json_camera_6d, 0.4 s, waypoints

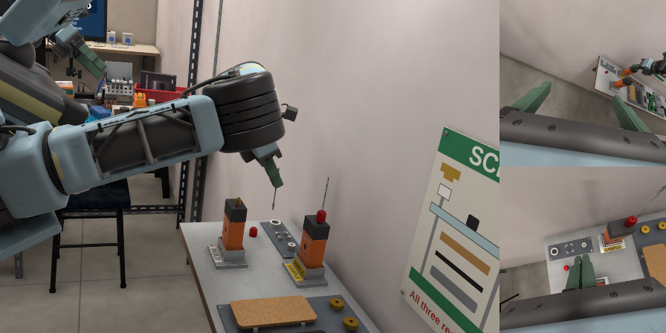R 57 31 1038, 38 81 45, 29 35 -89, 2. L -384 -246 1226, 67 69 27, 36 1 -93, 110. Base. Camera 552, 12 -93 -34
{"right": {"position": [0.057, 0.031, 1.038], "rotation": [0.877, -0.469, 0.100, 0.290, 0.353, -0.889], "gripper": 0.002}, "left": {"position": [-0.384, -0.246, 1.226], "rotation": [0.644, -0.727, 0.239, 0.360, 0.013, -0.933], "gripper": 0.110}, "base": [0.000, 0.000, 0.000]}

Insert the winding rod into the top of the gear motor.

{"right": {"position": [-0.002, -0.014, 1.002], "rotation": [0.879, -0.465, 0.102, 0.289, 0.351, -0.890], "gripper": 0.000}, "left": {"position": [-0.384, -0.246, 1.226], "rotation": [0.644, -0.727, 0.239, 0.361, 0.013, -0.933], "gripper": 0.110}, "base": [0.000, 0.000, 0.000]}
